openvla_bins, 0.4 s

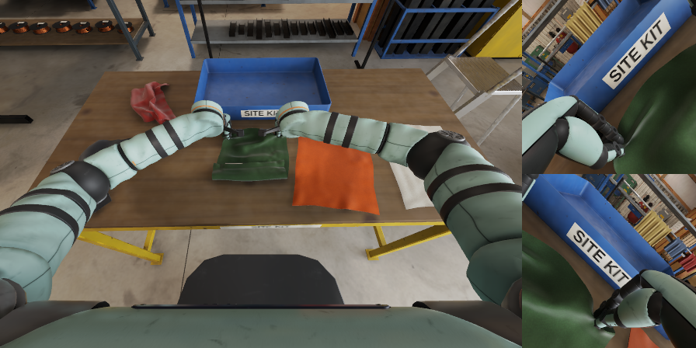R 59 -140 685, -6 44 90, 0 -90 44, 0, tips 12 35 106, 18 40 105, 4 42 106. L -114 -135 693, 3 48 88, -1 88 -48, 0, tips 12 -31 104, 18 -40 105, 4 -40 104. Base. Head 0 55. Camera 556, 0 -52 -86

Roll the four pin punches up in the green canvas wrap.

128 128 128 128 128 128 1 128 128 128 128 128 128 128 128 128 128 127 126 128 128 128 0 128 128 128 128 128 128 128 128 128 128 128 128 128 128
